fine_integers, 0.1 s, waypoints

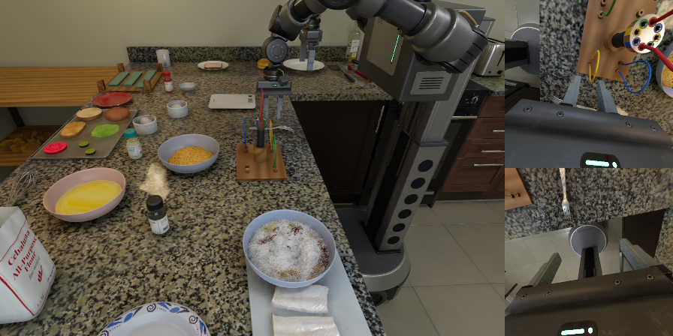R 376 -95 254, 0 0 -100, 0 -100 0, 110. L 529 114 138, 0 10 -99, 100 -4 0, 30. Camera 681 1016 559, -8 -81 -58, -100 9 1
37589,-9523,25409,31415,-14,-25,11000,52942,11353,13828,-22114,-21221,-1124,2976

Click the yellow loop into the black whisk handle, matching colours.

37429,-9399,25455,31417,-10,-16,11000,52872,11400,13795,-22036,-21270,-1146,2976
